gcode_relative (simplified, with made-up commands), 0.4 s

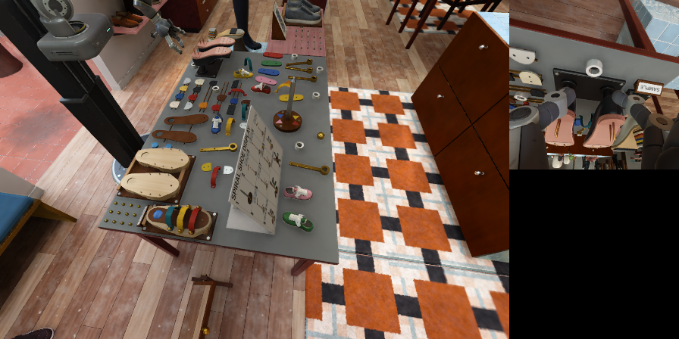R 377 408 139, 48 0 -87, -2 100 -1, 54, tips 0 -40 176, 30 125 156, 0 38 178, -30 125 156. Base. Camera 863 -1022 858, -1 55 -84, 100 -1 -1

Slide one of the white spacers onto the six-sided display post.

G91 G1 X13.7 Y2.3 Z-50.8 A0.1 B-0.9 C-0.1 S54.8
